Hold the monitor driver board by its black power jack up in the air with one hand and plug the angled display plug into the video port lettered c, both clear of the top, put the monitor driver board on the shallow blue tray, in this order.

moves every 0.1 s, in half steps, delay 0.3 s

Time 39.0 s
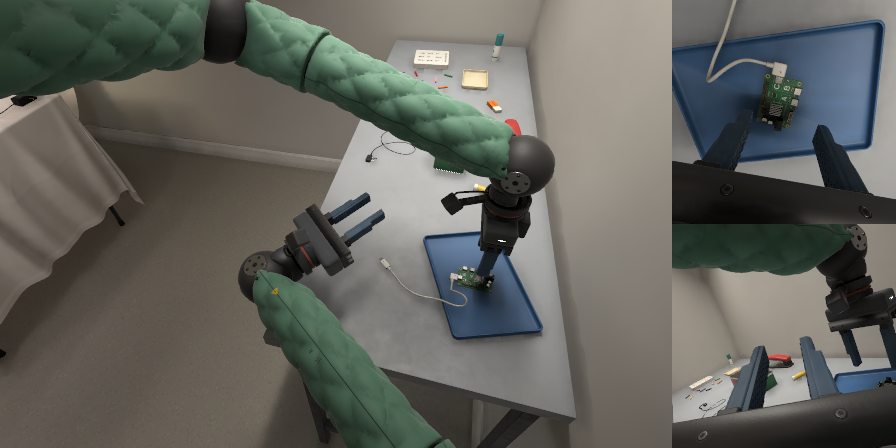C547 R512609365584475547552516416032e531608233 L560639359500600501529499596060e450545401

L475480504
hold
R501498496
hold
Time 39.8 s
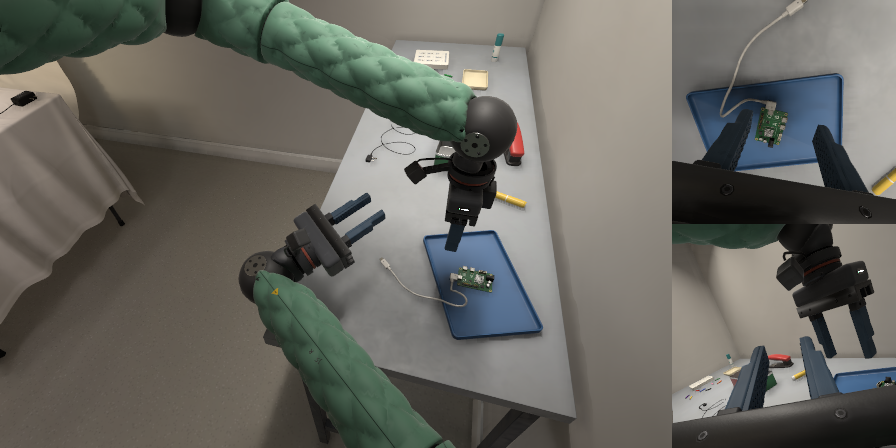C547 R512610365584475547552516416032e532608233 L547628363499600501529499596060e435537408

hold
L501496496
hold
hold
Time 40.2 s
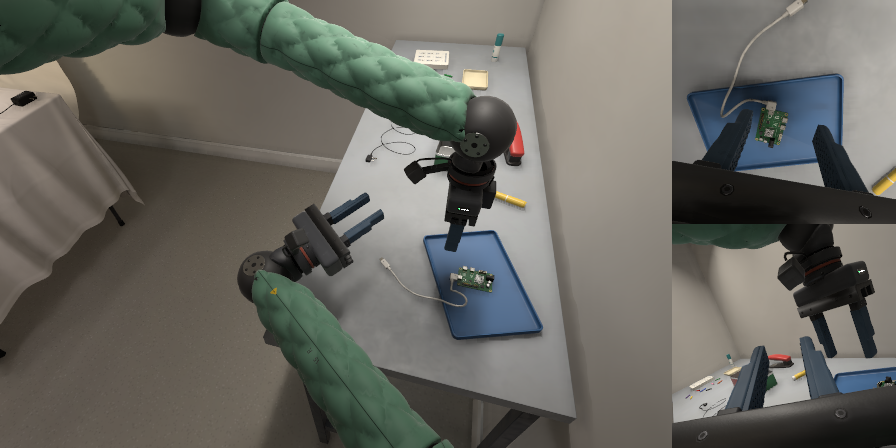C547 R512609365584475547552516416032e531608233 L547628363499600501529500596060e435537408

hold
hold
hold
hold
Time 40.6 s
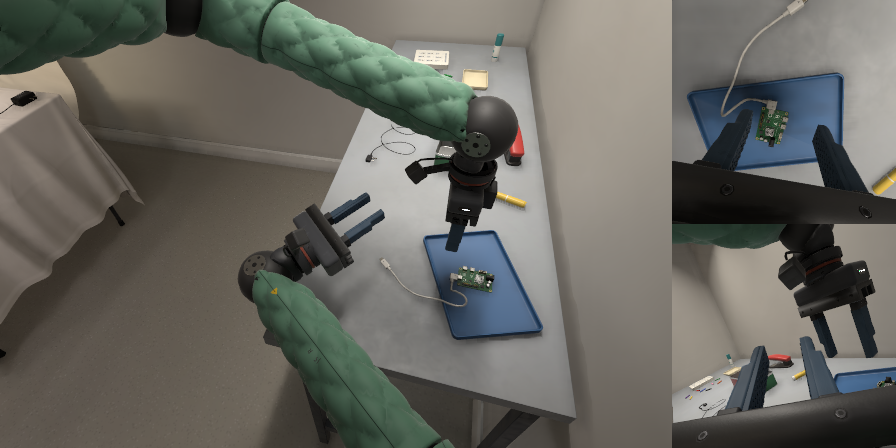C547 R512609365584475547552516416032e531608233 L547628363499600501529500596060e435537408

hold
hold
hold
hold
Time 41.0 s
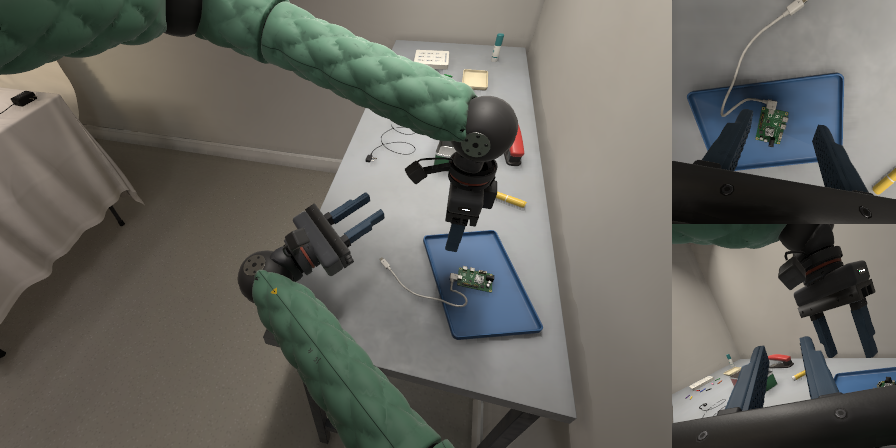C547 R512609365584475547552516416032e531608233 L547628363499600501529500596060e435537408

hold
hold
hold
hold
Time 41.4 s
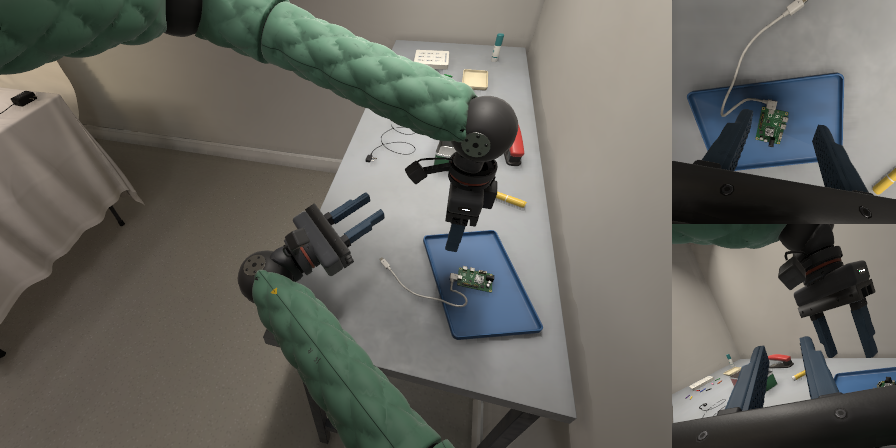C547 R512609365584475547552516416032e531608233 L547628363499600501529500596060e435537408

done
